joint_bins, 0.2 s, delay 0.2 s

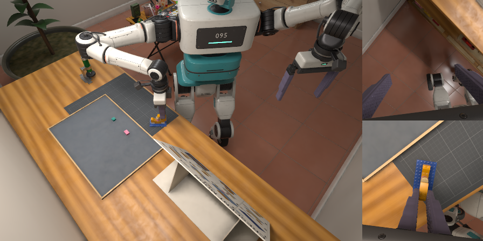R joints 101 71 -104 136 -90 86 -20, 312 -268 865, 0 0 -100, -100 9 0, 15. L joints 135 36 -114 86 -56 98 -135, 462 213 1099, 0 0 -100, 0 -100 0, 128. Torso joints 305. Base. Camera 958 -249 1665, -60 6 -80, 10 99 0

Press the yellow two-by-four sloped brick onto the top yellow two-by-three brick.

128 128 128 128 128 128 128 53 128 128 128 128 128 128 128 255 128 128 128 128
